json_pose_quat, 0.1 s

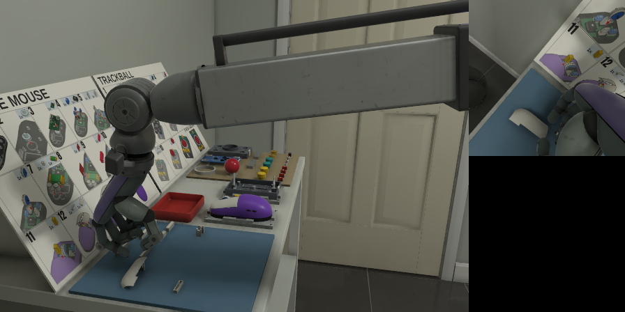R 756 286 36, -44 -16 -88, 86 21 -46, 9, tips 17 28 104, 18 68 105, 6 36 86, -8 31 78, -19 32 70. Base. Camera 338 726 371, 48 -83 -29, -87 -50 1
{"arm": {"position": [0.756, 0.286, 0.036], "rotation": [0.127, -0.593, -0.768, 0.204], "gripper": 0.009, "thumb": [0.017, 0.028, 0.104], "index": [0.018, 0.068, 0.105], "middle": [0.006, 0.036, 0.086], "ring": [-0.008, 0.031, 0.078], "little": [-0.019, 0.032, 0.070]}, "base": [0.000, 0.000, 0.000]}

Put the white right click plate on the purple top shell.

{"arm": {"position": [0.756, 0.287, 0.036], "rotation": [0.128, -0.593, -0.768, 0.206], "index": [0.017, 0.067, 0.105], "middle": [0.007, 0.036, 0.086], "little": [-0.018, 0.032, 0.070]}}
